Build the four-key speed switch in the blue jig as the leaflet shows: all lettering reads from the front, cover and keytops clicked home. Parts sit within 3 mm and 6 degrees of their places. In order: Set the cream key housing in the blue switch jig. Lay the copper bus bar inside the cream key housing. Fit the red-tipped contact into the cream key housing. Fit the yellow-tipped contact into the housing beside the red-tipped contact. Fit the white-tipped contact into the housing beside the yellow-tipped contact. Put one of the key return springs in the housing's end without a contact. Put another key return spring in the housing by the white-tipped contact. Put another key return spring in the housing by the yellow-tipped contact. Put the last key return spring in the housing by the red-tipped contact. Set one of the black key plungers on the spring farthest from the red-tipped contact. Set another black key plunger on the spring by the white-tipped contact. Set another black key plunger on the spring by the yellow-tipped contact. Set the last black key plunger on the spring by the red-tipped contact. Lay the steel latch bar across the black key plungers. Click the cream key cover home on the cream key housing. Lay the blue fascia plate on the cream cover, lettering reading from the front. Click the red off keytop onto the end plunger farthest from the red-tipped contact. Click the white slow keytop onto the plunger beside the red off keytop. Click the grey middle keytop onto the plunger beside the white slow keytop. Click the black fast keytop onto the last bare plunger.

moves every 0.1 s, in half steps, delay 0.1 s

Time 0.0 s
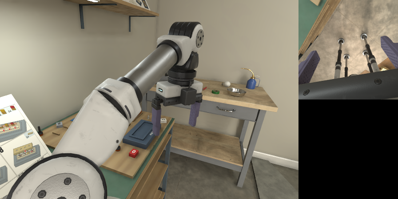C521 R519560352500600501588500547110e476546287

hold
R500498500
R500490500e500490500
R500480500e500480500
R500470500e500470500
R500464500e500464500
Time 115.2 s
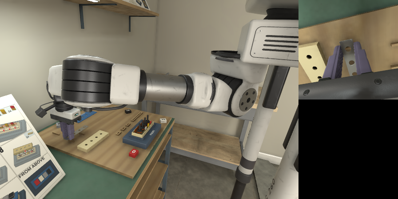C521 R424599400499600500408499538021e474520327

R597450514
R611470515
R614480515
R615484517
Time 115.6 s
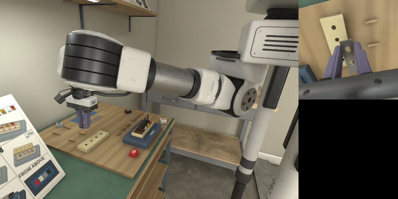C521 R443590403499600500407499538021e478511322

R615484517
R616484516e505500488
R616482516e501508492
R615484517e500498503
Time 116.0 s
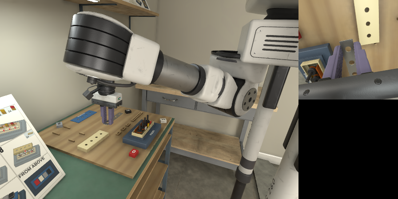C521 R466587407499600500407499538021e480509320

R612486517e500482516
R602492514e492496519
R585500513e483524517
R553512508e482534512
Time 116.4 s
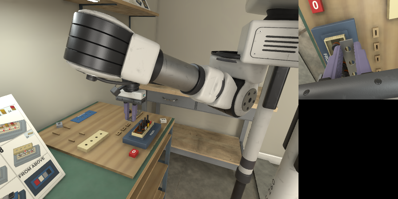C521 R488584410499600500407499538021e478509323

R525520505e488526510
R507516502
R501510502
R500504500
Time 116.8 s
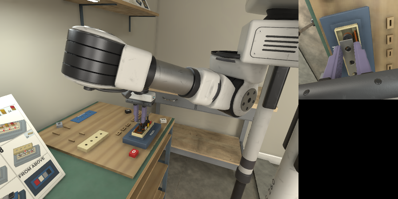C521 R493587411499600500407499538021e477512325

hold
hold
hold
R500504500500498500500
R500508500
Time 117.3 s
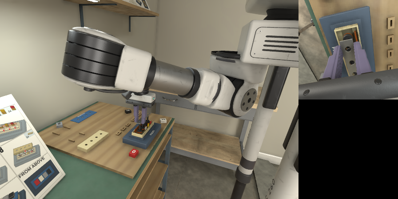C521 R493588411499600500407499537021e477512325

R500510500
R500508500
R500506500
R500506500
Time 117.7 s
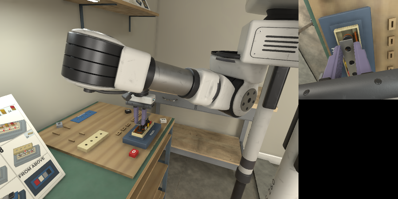C521 R493590411499600500407499537021e476513325

hold
hold
hold
R500508500
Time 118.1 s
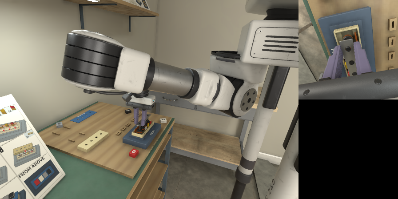C521 R493590411499600500407499537021e476513325

R500516500
R500524500
R500528500
R500522500
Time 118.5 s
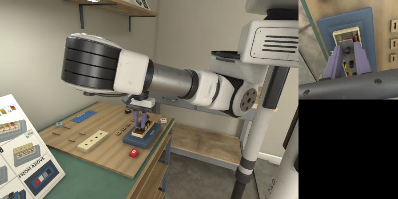C521 R493595411499600500407499537021e475515326

R500512500
R500504500
hold
hold
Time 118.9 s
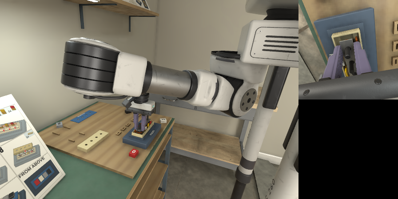C521 R493596411499600500407499537021e475516326

R500500500498500501510
R500500500498500501507
hold
hold
hold
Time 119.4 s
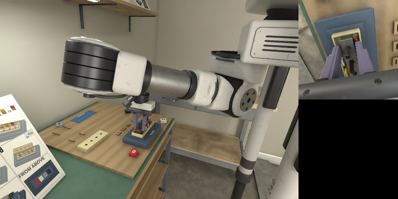C521 R493596411499600499407499537028e475516327

hold
R499482498
R493464498
R471446496
R445444493502502499538
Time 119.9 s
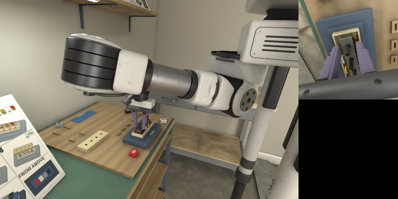C521 R492592411499600500407499537028e476513325

R417468490
R397500488500504500500
R388524486
R388530486500504500500
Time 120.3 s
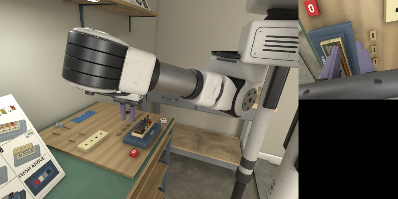C521 R475587408499600500408499539040e478514320

R389534485
R392536485501504502500
R407544488
R430548490
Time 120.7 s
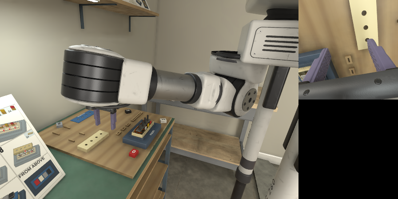C521 R455593405500600500408500540066e477519320

R461542493
R483530498
R497520500
R500510500
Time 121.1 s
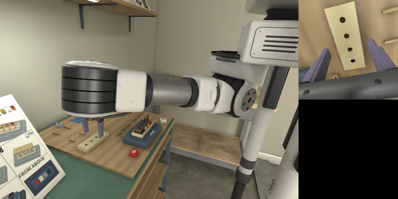C521 R445602404499600500409499541066e476525321

R500504500
hold
hold
hold
R501506502
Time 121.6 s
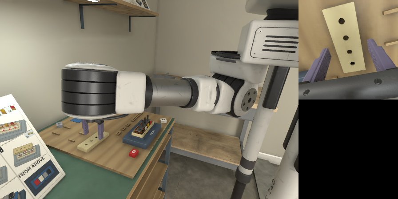C521 R445602404499600500409499541066e476525321

R501512502
R500520500
R499522498
R500518500
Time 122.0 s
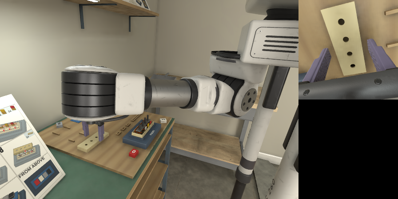C521 R445605404499600500409499541066e475526321

R501510502
hold
R500502500
R500502500500500500460
R500502500500500500460
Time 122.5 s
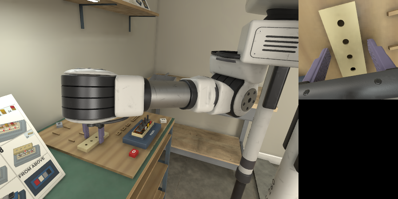C521 R445607404499600500409499541066e475528322

R500502500500500500460
hold
R499500498500500500460
R499500498500500500490
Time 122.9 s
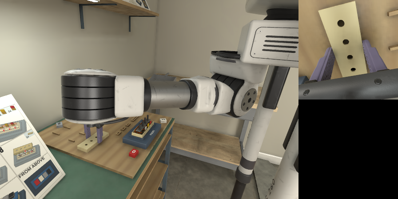C521 R446608404499600500409499541049e475528322

R500500500500500500490
R500500500500500500490
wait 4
R503484500
R505464503
R516440510
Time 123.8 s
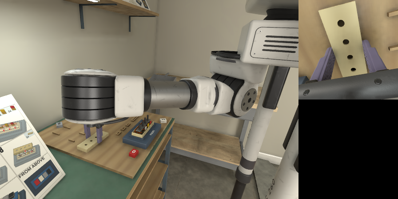C521 R446606404499600500409499541049e475526321

R534426519500498500500
R555428530
R574440540499498498500
R586456545499498498500
